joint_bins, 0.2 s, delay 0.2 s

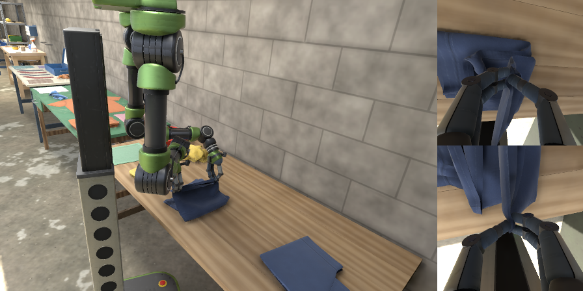R joints -63 -15 105 23 -68 131, 201 64 133, 5 -14 -99, 28 -95 15, 0, tips 0 -5 141, 12 9 145, -12 8 145. L joints 0 -10 95 48 -71 101, 427 122 121, 5 -14 -99, 35 -92 15, 0, tips 0 5 142, 12 -8 144, -12 -8 144. Torso joints 833. Base. Camera -70 -1042 850, 36 84 -39, 93 -37 7

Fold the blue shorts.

119 139 105 124 139 133 1 128 128 128 128 128 128 128 128 128 142 130 114 136 124 108 0 128 128 128 128 128 128 128 128 128 128 128 128 128
